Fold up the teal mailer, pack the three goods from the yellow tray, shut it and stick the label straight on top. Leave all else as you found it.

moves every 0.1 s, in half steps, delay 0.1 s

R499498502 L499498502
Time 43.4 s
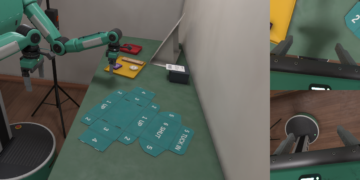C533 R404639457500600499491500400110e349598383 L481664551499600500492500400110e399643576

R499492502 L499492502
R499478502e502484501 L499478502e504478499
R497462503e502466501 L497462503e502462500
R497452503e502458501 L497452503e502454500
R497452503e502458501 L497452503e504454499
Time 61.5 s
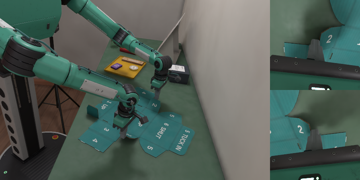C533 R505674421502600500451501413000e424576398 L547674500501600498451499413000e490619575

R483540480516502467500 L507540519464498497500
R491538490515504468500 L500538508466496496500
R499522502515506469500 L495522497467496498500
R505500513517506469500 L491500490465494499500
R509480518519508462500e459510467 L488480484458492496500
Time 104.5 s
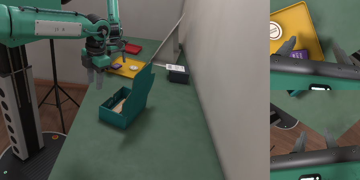C533 R474613423500600500568500426043e397544372 L489665578520596482426503433095e459546648

L489506596492466500500e457460511
L492504574494474500500
L494502541498484499500
L495500514
hold
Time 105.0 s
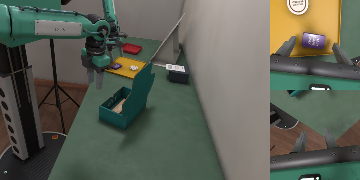C533 R474613424500600500568500426043e397544372 L487666598526595482445500417095e448536651

hold
L498534499
L496568499
L498574500
L498556500
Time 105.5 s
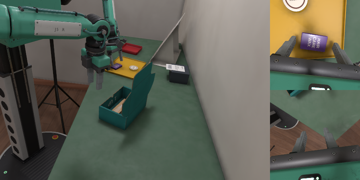C533 R474613423500600500568500426043e397544372 L487676598526595482445500417095e451543651

L496528499
L496506499
hold
L496498499500500500496
hold
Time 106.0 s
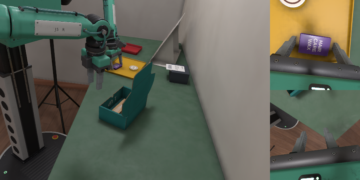C533 R473613423500600500568500426043e397544372 L487682598526595483444500417095e454549650

L498500500500500500496
hold
L498498499500500500496
hold
L496498501500500500496
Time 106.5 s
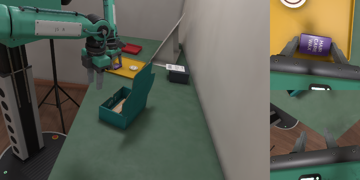C533 R474613423500600500568500426043e397544372 L487682597526595483445500417082e455549650

L496498501
L498498499500500500496
L498498499
L498498500500500500496
hold
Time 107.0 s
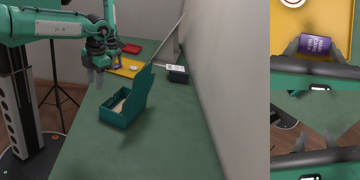C533 R474613424500600500568500426043e397544372 L487682598525595483444500417075e455549650

hold
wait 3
L496500501
hold
hold
L497450497
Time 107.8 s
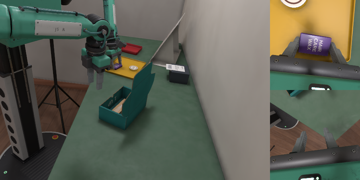C533 R474613423500600500568500426043e397544372 L487682598525595483444500417075e455549650

L499406488
L502404452
L507428412500498498500
L513460387
L517482378
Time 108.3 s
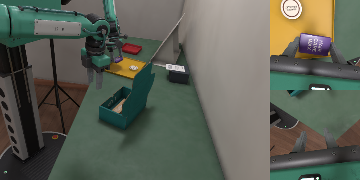C533 R473613423500600500568500426043e397544372 L488664588526595483445500416075e450539651

L518492374500498500500
L515492377500496500500
L514490375
L512490375498498499500
L515490377
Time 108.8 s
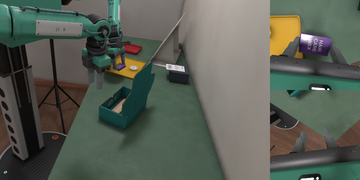C533 R474613424500600500568500426043e397544372 L493661554526595484447500415075e469562643

L515492377500498498500e579588410
L516492376
L516490376500496500500
L515490377
L512490375500498498500
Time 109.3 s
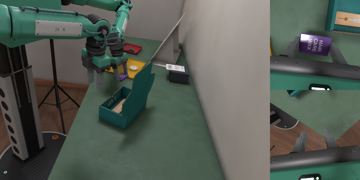C533 R474613423500600500568500426043e397544372 L498659520526595484449500414075e489585618

L512492375500498498500e548546377
L515492377e541534374
L515490377500498500500e531528375
L515492377498496500500e522524373
L515498379498496499500
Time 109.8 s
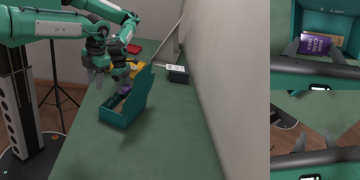C533 R474613423500600500568500426043e397544372 L503658485527595485451500413075e501597585

L513512394
L508544432
L501578473
L498590499
L498584507e484530494
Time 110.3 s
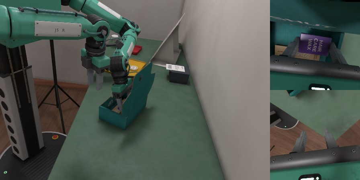C533 R473613423500600500568500426043e397544372 L506667462527595485453500412075e501605562

L500564506
L499542502
L498520500
hold
L499498502
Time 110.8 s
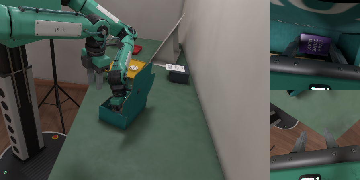C533 R474613423500600500568500426043e397544372 L506682462527595485453500412075e498611561

hold
hold
hold
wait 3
L499498502500500500510
L499498502500500500509
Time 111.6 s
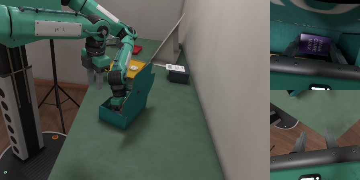C533 R474613423500600500568500426043e397544372 L506682462527595485453500412075e498611562

hold
hold
L498472500
L498424500
L500390506e524454506
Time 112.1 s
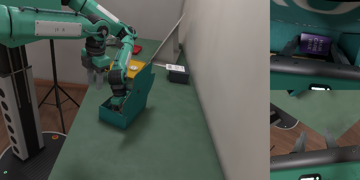C533 R474613423500600500568500426043e397544372 L506680463527595485453500412084e498610562

L500380516e526448512
L501406547e518456541
L506456589e505470585
L509494619500502500497e491476614
L510508631e482474624
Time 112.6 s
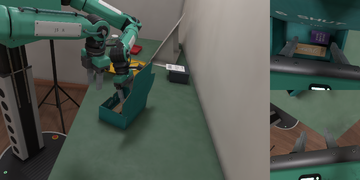C533 R473613423500600500568500426043e397544372 L507656473528595485453500412084e503598574

L508510630
L507510626502502501500
L509510626
L509510626500502500500
L509510628500502500500
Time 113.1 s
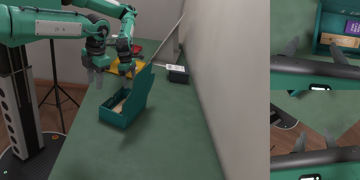C533 R474613423500600500568500426043e397544372 L510659508527595485451500413081e494589608

L509510628500502500500
L509508628500502500500
L509508626
L508510624502502500500
L507510626
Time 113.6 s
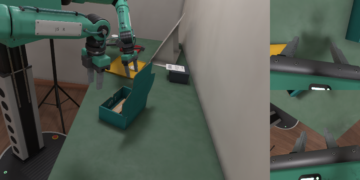C533 R474613424500600500568500426043e397544372 L513662543527595483449499414081e478572635

L508508624500502500500
L509508626500502500500
L508508622500502500500e451446529
L505508612500502500500e456456523
L505506596
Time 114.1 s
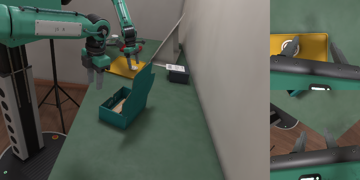C533 R474613424500600500568500426043e397544372 L516665578526595483447500415081e462553647

L505506585
L503504561
L500500527
hold
hold
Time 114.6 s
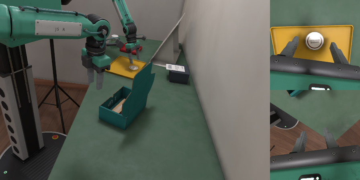C533 R474613424500600500568500426043e397544372 L518666597527595483447500415081e456546649

hold
hold
L496498499500502500500
hold
L496498499
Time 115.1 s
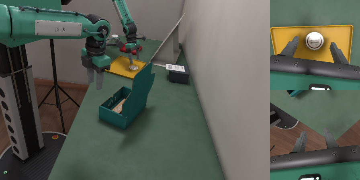C533 R474613424500600500568500426043e397544372 L518666597526595483446500416081e456546649

hold
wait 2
L497534497
L497568495
L497572495
L498556499
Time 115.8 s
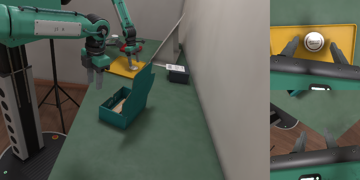C533 R473613423500600500568500426043e397544372 L517674596526595483446500416081e460551648

L498528500
L496506501
hold
L496500499500500500496
hold
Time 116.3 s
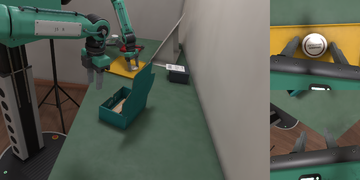C533 R473613423500600500568500426043e397544372 L518682596527595483446500416081e463555646

L496500499500500502496
hold
L496500499500500500496
hold
L495500497498500500496
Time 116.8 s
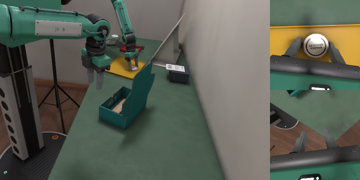C533 R474613423500600500568500426043e397544372 L518682596526595483446500416069e463555646

hold
L496500499500500500496
hold
L496500499500500500496
hold
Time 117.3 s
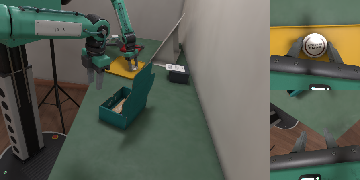C533 R474613423500600500568500426043e397544372 L517682596527595483446500416062e463555646

L495500497500500500496
hold
L498500499
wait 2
L497454497
L497410488
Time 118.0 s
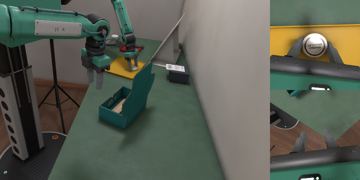C533 R474613423500600500568500426043e397544372 L517682596527595483446500416061e463555646

L496402458
L495424423500498500500
L497454398
L500480385500498500500
L501492380
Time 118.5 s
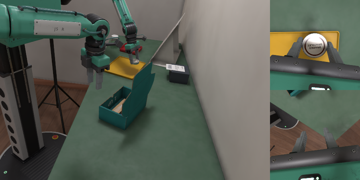C533 R473613423500600500568500426043e397544372 L517662581527595484447500415061e460550648

L499492379498498500500
L495490382
L495488382500498498500
L497488379e568566434
L497490379500498500500e569566421
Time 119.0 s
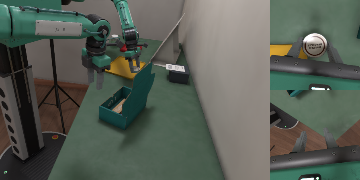C533 R474613424500600500568500426043e397544372 L518660548527595484449500414061e475569637

L499490379500496500500e565566414
L497492381e561564404
L495490382500498498500e556556402
L495490382e550550397
L495490382500498500500e545548390
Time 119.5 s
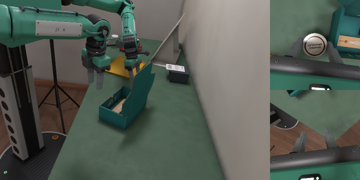C533 R474613423500600500568500426043e397544372 L518658515527595485451500413061e492585614

L497492381e539540385
L497504389500498498500e530536389
L497520404
L496552443
L495578481498500500500
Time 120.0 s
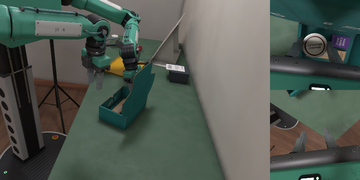C533 R474613423500600500568500426043e397544372 L517660485528595486453500412061e501596585

L496584501
L497576505e489528488
L499556502
L498538500
L498518500
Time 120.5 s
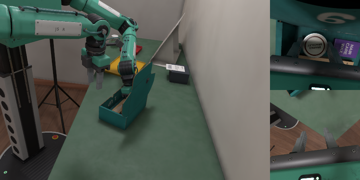C533 R474613424500600500568500426043e397544372 L517680482527595485453500412061e498605581

hold
hold
hold
hold
hold
L500496502
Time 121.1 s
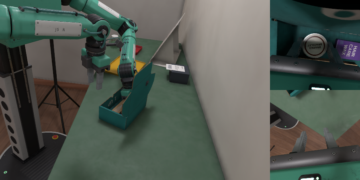C533 R474613423500600500568500426043e397544372 L517682482527595485453500412061e498606580

hold
hold
hold
L498498500500500500510
L498498500500500500509
hold
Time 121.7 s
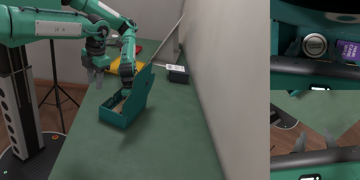C533 R474613423500600500568500426043e397544372 L518682482527595485453499412071e498606581

hold
L496472501
L496422501
R514494515500496500500 L496386507
R546488542500490500500 L490378519e518448522
R572482565500484500500 L482410550500500498500e507450546
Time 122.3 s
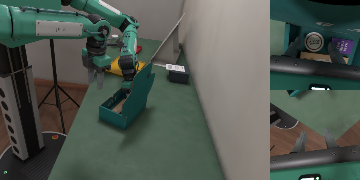C533 R475612424500600500569500427043e398544373 L517668483528595485453499412070e500601583

R585480578500480500500 L471462592499500496500
R591478582500478500500 L466506603499500496466
R591478582500478498500e585502592 L470536580
R590478579500480498500e581500601 L480556542
R591478574501480498500e577502609 L491570513500498500500
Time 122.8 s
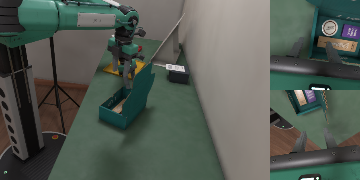C533 R498607445499600500581500441043e421544393 L511660503530594484453500412047e496592603

R578494563501482498500 L498558499
R555520546500486498500 L498528499500500500500
R532544529500492498500
R509562510
R498556500501500498460 L496496499500500500464
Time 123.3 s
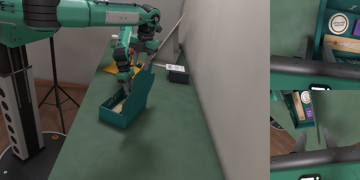C533 R517610460499600500588501453043e435548415 L510672505530594484453500412036e494596603

R495526495501500498460
R497504497500500500460
hold
hold
hold
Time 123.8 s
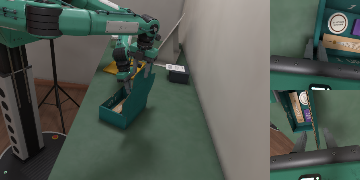C533 R517618460500600500588500453043e435553415 L510671505530594484453500412010e494596604

R496496499500500498475
hold
hold
hold
hold
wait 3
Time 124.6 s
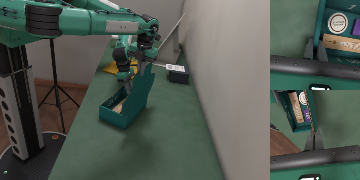C533 R517617461500600500588500453002e435553415 L510671505530594484453500412010e494596604

R495496497 L496498499
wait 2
L498500499
hold
R496496501499500496500
R490498502488500476500e489474480
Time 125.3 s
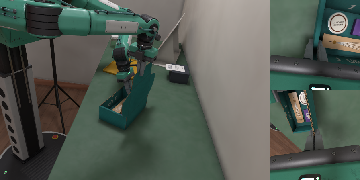C533 R517617460501600500588499453002e435553415 L510671504530594484453499412010e494596603

R486502503473500451500
R482506502463500433500
R480512503456500424500
R486520501453500421500
R489526499453500419500
